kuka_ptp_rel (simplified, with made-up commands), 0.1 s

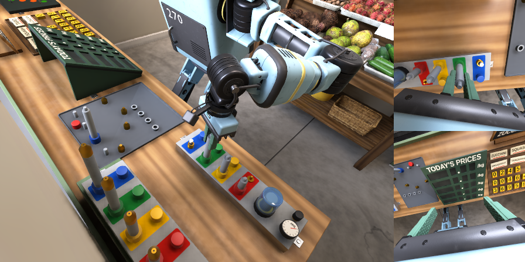R joints 139 38 -77 97 115 -114 67, 438 -193 375, 0 0 -100, 0 -100 0, 110. L joints 94 83 -68 112 89 -94 9, 407 461 117, 0 0 -100, -33 -94 0, 18. Torso joints 433. Base. Camera 739 676 575, -53 -43 -73, -72 68 12

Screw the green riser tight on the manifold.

L: PTP_REL {A1 -0.46, A2 0.00, A3 0.49, A4 -0.02, A5 -0.01, A6 -0.04, A7 -10.64}
L: GRIP(10.5)
